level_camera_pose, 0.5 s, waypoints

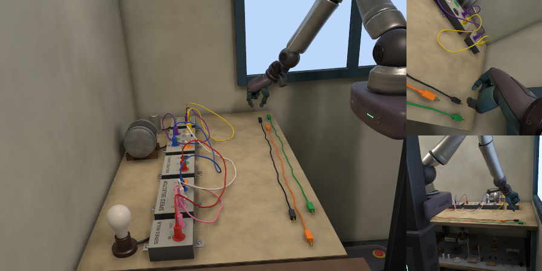R 179 496 1420, 1 93 36, -99 -3 11, 11, tips 16 29 124, 15 65 125, 6 44 74, -10 40 66, -21 39 59. Base. Camera 580, -3 40 92, 100 8 0
R545624605501593536401497511011t500500500i500500500m500500500r500500500l500500500 B500500500

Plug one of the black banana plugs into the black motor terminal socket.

R548630605501590544400500502011l499500500
